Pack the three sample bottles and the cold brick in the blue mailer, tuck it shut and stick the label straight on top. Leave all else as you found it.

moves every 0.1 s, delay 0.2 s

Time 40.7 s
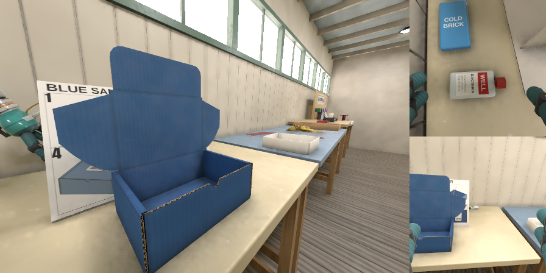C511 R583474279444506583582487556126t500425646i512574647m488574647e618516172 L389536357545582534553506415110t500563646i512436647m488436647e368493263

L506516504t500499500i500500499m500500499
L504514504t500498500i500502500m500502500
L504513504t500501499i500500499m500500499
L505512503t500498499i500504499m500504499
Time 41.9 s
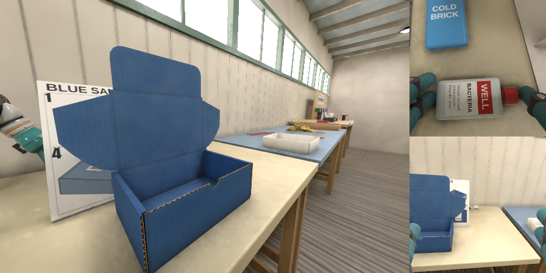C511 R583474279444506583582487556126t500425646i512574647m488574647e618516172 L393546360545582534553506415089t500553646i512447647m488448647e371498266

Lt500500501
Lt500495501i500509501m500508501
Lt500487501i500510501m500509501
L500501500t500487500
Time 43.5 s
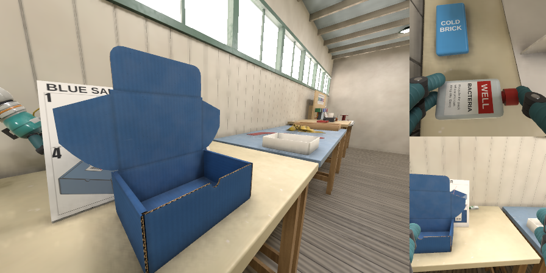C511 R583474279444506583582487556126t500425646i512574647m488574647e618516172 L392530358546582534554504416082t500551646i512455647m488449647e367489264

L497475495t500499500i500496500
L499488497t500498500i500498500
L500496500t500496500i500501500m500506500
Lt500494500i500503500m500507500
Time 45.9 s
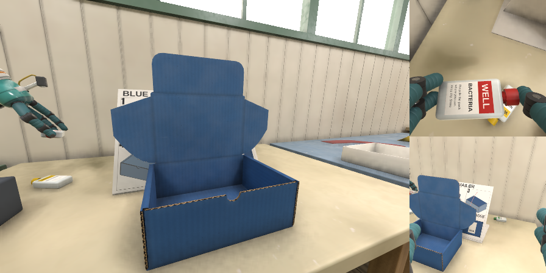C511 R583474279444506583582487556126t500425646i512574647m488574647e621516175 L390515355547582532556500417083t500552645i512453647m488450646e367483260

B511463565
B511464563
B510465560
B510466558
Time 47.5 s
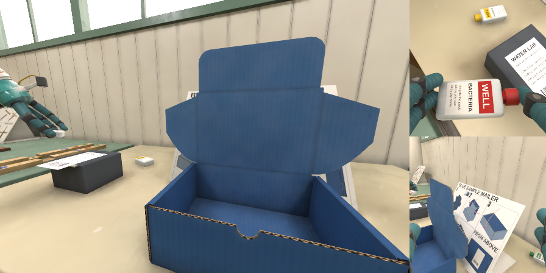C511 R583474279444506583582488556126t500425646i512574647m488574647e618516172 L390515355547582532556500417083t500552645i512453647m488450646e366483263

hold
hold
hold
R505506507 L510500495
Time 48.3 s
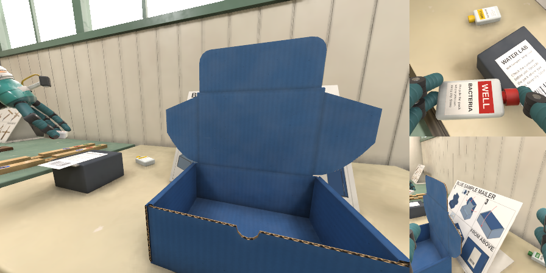C511 R587479284444507583582488556126t500425646i512574647m488574647e619518175 L399516350547582532556500417083t500552645i512453647m488450646e364482258

R521528535489509497500t500502500i500498500m500498500 L546499471501509499500
R520527536487511496500t500504501i500497501m500497501 L546498471501512499500
R520527536486512496500t500501499i500499499m500499499e524459515 L546499470500512500500
R518527537486512497500t500503501i500498501m500498501e523457521 L546498470500512500500
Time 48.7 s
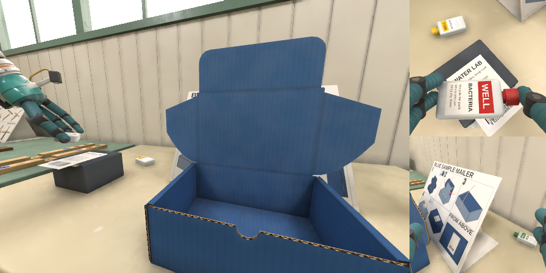C511 R597492299455522586588493548126t500428646i512571647m488571647e626509181 L419515337550582528546501411083t500552645i512453647m488450646e361479253

R516526538486511497500t500500499i500499499m500499499e520460530 L546498471500512499500
R515525540487511497500t500503501i500498501m500498501 L547498472501512499500
R513525541487511497500t500500499i500499499m500499499 L546500473501512500500
R510522539488511497500t500502500i500499500m500499500 L543500477500511500500
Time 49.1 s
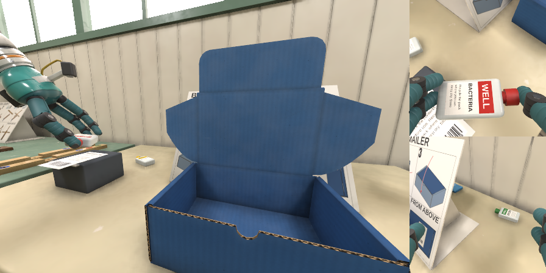C511 R604505316470542586594497534122t500430646i512569647m488569647e635493193 L439515323554582519530502405083t500552645i512454647m488450646e362480254

R509519536489510497500t500507501i500495501m500495501 L541499480500510499500
R508518533489509497500t500501500i500499500m500499500e501478541 L538500481500509499500
R508516530490509497500t500505501i500496501m500496501e497504541 L535500483500509500500
R507515529491509498500t500498499i500501499m500501499e494526539 L534500485501508500500
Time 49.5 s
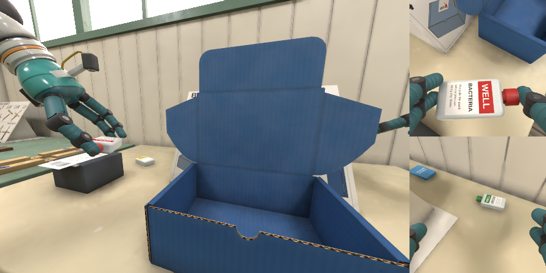C511 R609515331483558580598498521115t500435647i512566648m488566648e637479212 L457515313557582511515503401083t500552645i512454647m488450646e366485262

R505518532490509498500t500503500i500498500m500498500e488538545 L538500485501509499500
R504522538488510498500t500499499i500501499m500501499e481535556 L545502482500510499500
R502522543487510497500t500504501i500497501m500497501 L550501482500511500500
R500524543487510497500t500499500i500501500m500501500 L552503483501512500500
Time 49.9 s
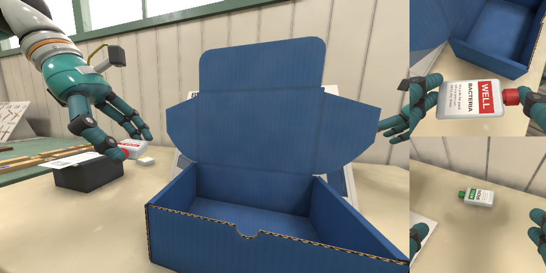C511 R612523346496570571600497509112t500436646i512565647m488565647e633493233 L474515306558582504501504400083t500552645i512454647m488450646e375491275

R499520537490509497500t500498499i500500499m500500499 L552503484501512500500
R499514527493506498500 L552503485501512500500
R500508516496503499500i500500499m500500499 L553503486501512500500
R500504506 L554504488501511500500
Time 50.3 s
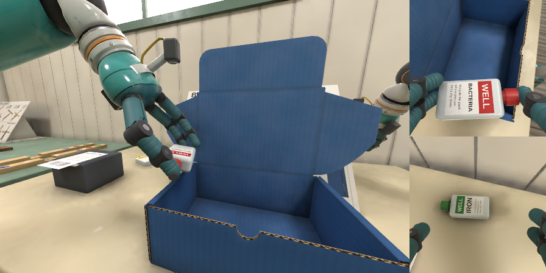C511 R612531362506580559600494498114t500435646i512565647m488565647e622497254 L496516298557582494483505402083t500552645i512454647m488450646e395497290

L553504490501511499500
L552504491501511499500
L545504493500509500500
L534504495500506500500
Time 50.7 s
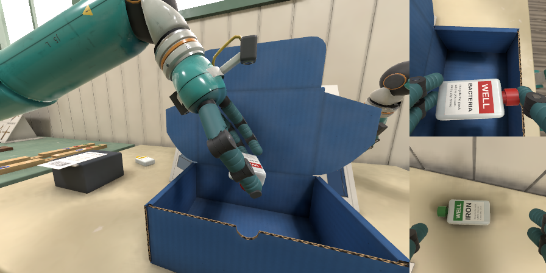C511 R612532364507581558600493497114t500434645i512565647m488565647e620497257 L520518292555582485466506406083t500552645i512454647m488450646e418500300

L521503497501504499500
L508501499
hold
hold
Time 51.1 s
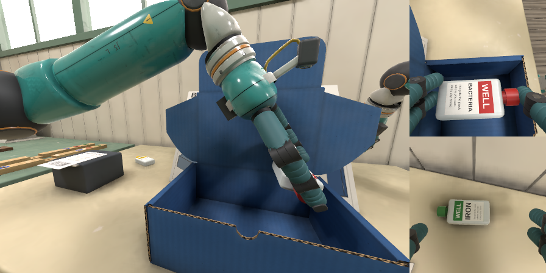C511 R612532364507581558600493497114t500434645i512565647m488565647e620497257 L530520291554582482460507409083t500552645i512454647m488450646e428500302

hold
R497505505t500501500i500499500m500499500 L499507501
R494511509500499500500 L497515502
R490516513500498500500t500505501i500496501m500496501 L496525503
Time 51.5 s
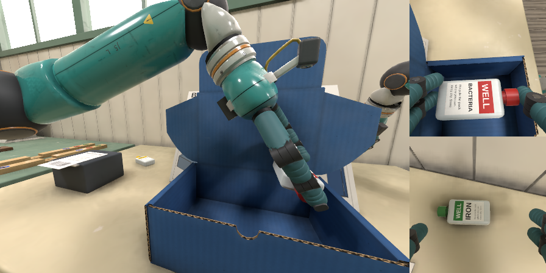C511 R611533364507581558600493497114t500434645i512565647m488565647e620497257 L529521291555582482460507409083t500552645i512454647m488450646e428501302

R490518515500498500500t500501500i500499500m500499500 L497531502
R492516513500498500500t500504501i500497501m500497501 L498533501
R495514509t500501500i500498500m500498500 L499532500
R498512506i500499500m500499500 L500526500
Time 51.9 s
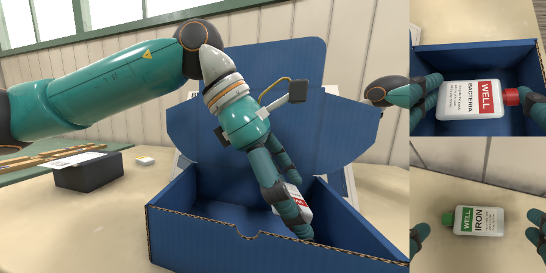C511 R607540370505581558600494500109t500437646i512563647m488563647e615500262 L528533292555582482460507409083t500552645i512454647m488450646e425507299

R499512506t500505501i500496501m500496501 L500520500
R500511505t500503499i500497499m500497499 L500515500
R500510504t500501500i500499500m500499500 L500512499
R500506503t500504500i500496500m500496500 L500507499
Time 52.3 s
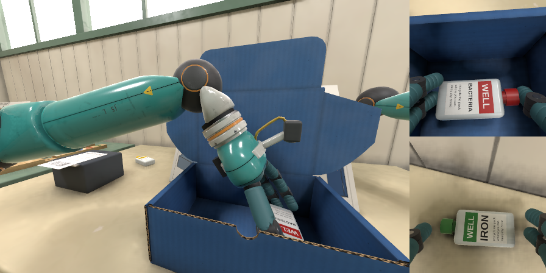C511 R607545373505581558600494500102t500441646i512559647m488559647e612502264 L528543292555582482460507409083t500552645i512454647m488450646e424512296

Rt500499500i500499500m500499500
Rt500505500i500495500m500495500
Rt500507500i500494500m500494500 Lt500496500m500505500
Rt500512501i500490501m500490501 Lt500499500m500502500
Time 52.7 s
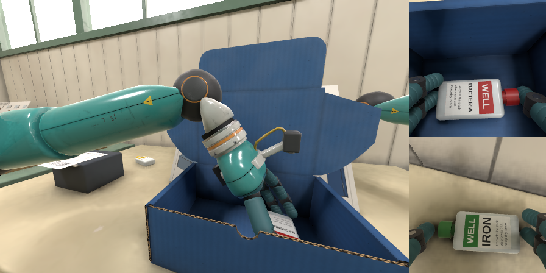C511 R607547374505581558600494500098t500442646i512557647m488557647e611503265 L528544292555582482460507409083t500552645i512454647m488450646e423513296

Rt500513500i500490500m500490500 Lt500501500i500499500m500499500
Rt500512500i500490500m500491500 Lt500502500i500498500m500498500
Rt500512500i500490500m500492500 Lt500504500i500496500m500497500
Rt500512500i500489500m500491500 Lt500505500i500495500m500496500
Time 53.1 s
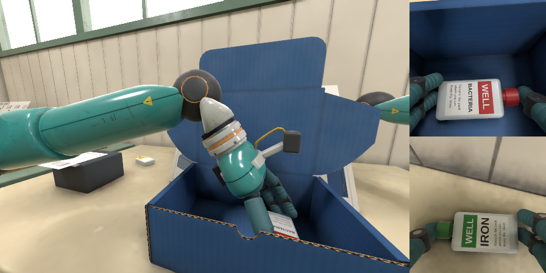C511 R607547374505581558600494500085t500448646i512551647m488550647e611503265 L528544292555582482460507409085t500553645i512453647m488448646e423513296

Rt500513500m500490500 Lt500508500i500487500m500493500
Rt500514499i500488499 Lt500507500i500487500m500495500
Ri500488500 Lt500506500i500491500m500497500
L500500500500501500500i500499500
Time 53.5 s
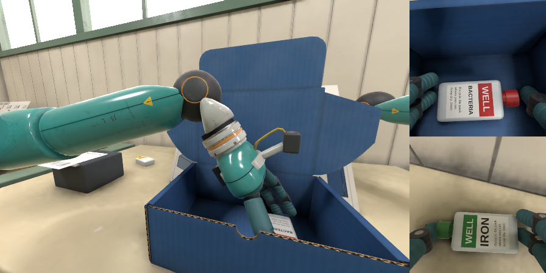C511 R607547374505581558600494500085t500448646i512551647m488550647e611503265 L528544292555582482460507409100t500560646i512443647m488442647e423513296

Lt500502499
Lt500499500
Lt500497500
Lt500497500
hold
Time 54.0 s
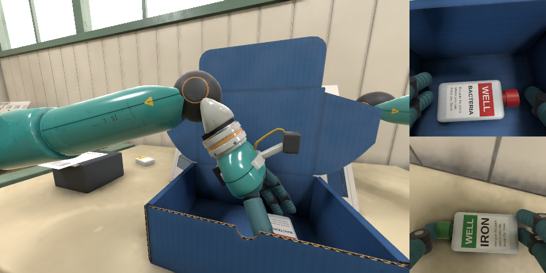C511 R607547374505581558600493500085t500449645i512551647m488550647e611503265 L528544292555582482459507409101t500560645i512441647m488442647e423513296

R500499499 L500498500
R502491497 L500488500
R504480493 L501477501
R505466487501499500500t500515500m500486499 L501468500
R505458480500498500500t500513500i500495500 L498463500
R505453475500495500500t500512500i500496500m500487499e520483482 L490463499
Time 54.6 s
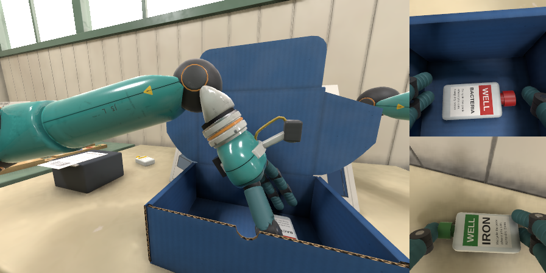C511 R608541371505581558600493500082t500450645i512546647m488551647e616499262 L529538292555582482459507409101t500559645i512441647m488442647e424508298

R503453473500491501500t500510500i500497500m500490500 L478467497
R499454472500489501500t500509500i500498500m500491500 L464476496
R496454471500489500500t500507500i500499500m500492500 L452484498
R493455471499489500500t500506500i500500499m500493500 L446489501499499500500
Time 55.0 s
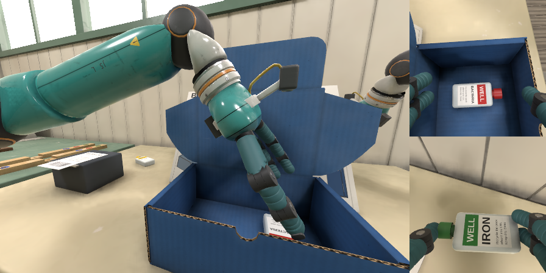C511 R609521360499581559599494510082t500450646i512546647m488551647e624491253 L522523291555582482459507409101t500559645i512441647m488442647e417501299

R490455471499489500500 L446492504499497500500t500501500m500499500
R487456470500489500500t500505500 L447494508499492500500
R484457470500489501500m500493500 L447495512500487501500i500499500
R480458470499488501500i500500501 L448496517500484501500t500501500m500499500
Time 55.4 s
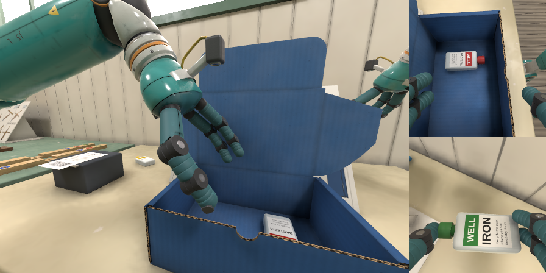C511 R606502347491581558597493525082t500450646i512547646m488552647e630481245 L499518292556582484463507407101t500560645i512441647m488442647e394497290

R477460470499488500500t500504500i500501501 L450498522500483500500t500502500i500498500m500498500
R474462471500489500500 L453500526500482500500
R472464471500489501500t500505500i500499500m500491500 L455501530500482500500m500498500
R469467471500489501500t500506500m500490500 L459502535500482500500t500501500i500499500
